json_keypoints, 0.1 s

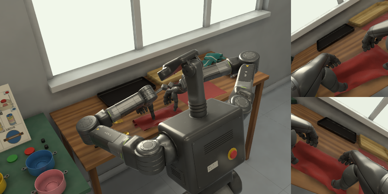R 464 -176 59, -2 20 -98, 100 -7 -4, 65, tips 15 7 124, 21 87 126, 4 87 125, -13 87 121, -27 88 109. L 477 -44 59, -5 -20 -98, -100 6 4, 65, tips 15 -7 125, 21 -87 126, 4 -87 125, -12 -88 122, -28 -90 109. Base. Camera -510 584 937, 71 -44 -55, -56 -83 -6
{"right": {"points": [467.0, -200.6, 176.3, 421.6, -173.3, 60.5, 506.5, -179.3, 57.1], "thumb": [14.7, 6.8, 124.4], "index": [20.9, 86.7, 125.6], "middle": [4.4, 87.2, 125.5], "ring": [-12.5, 87.0, 121.4], "little": [-27.0, 87.9, 109.1]}, "left": {"points": [482.7, -20.0, 176.5, 434.1, -41.2, 60.7, 519.2, -46.6, 57.4], "thumb": [14.6, -6.9, 124.6], "index": [21.1, -87.2, 125.6], "middle": [3.9, -87.3, 125.2], "ring": [-12.5, -87.6, 121.6], "little": [-28.1, -89.8, 109.1]}, "base": [0.0, 0.0, 0.000]}

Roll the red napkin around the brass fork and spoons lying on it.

{"right": {"points": [481.5, -200.6, 175.6, 441.5, -173.4, 57.3, 529.6, -179.9, 59.0], "thumb": [14.7, 4.6, 124.4], "index": [20.9, 88.7, 125.6], "middle": [4.4, 88.8, 125.5], "ring": [-12.5, 89.4, 121.4], "little": [-27.6, 90.1, 109.1]}, "left": {"points": [495.4, -19.5, 175.8, 452.0, -40.8, 57.3, 540.7, -46.4, 59.2], "thumb": [14.7, -4.9, 124.6], "index": [21.1, -88.3, 125.6], "middle": [3.9, -88.4, 125.2], "ring": [-12.5, -89.5, 121.6], "little": [-28.0, -91.1, 108.2]}, "base": [0.2, 0.1, 0.000]}
